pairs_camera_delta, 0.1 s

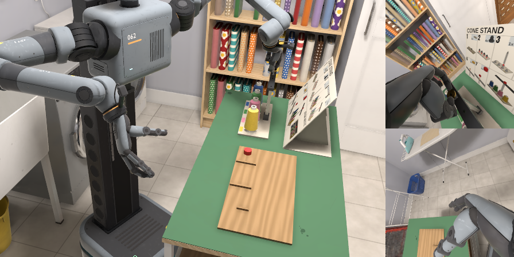R -100 65 1041, 87 38 32, -30 92 -26, 96, tips 17 -13 122, 29 106 123, 6 107 125, -18 107 121. L 340 -248 1636, -4 84 55, -40 49 -77, 8, tips 17 -27 107, 25 -60 109, 6 -44 65, -13 -42 58. Base. Camera 916, 4 -84 -54

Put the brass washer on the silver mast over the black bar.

R: position x=+0 y=+0 z=+0 index index_x=+0 index_y=+0 index_z=+0 middle middle_x=+0 middle_y=+0 middle_z=+0 ring ring_x=+0 ring_y=+0 ring_z=+0 | L: position x=+0 y=+4 z=+3 grip=-3 thumb thumb_x=+0 thumb_y=-2 thumb_z=-1 index index_x=+0 index_y=+5 index_z=-2 middle middle_x=+0 middle_y=+0 middle_z=+0 ring ring_x=+0 ring_y=+1 ring_z=+1 | base forward=+0 left=+0 turn_left=+0.0
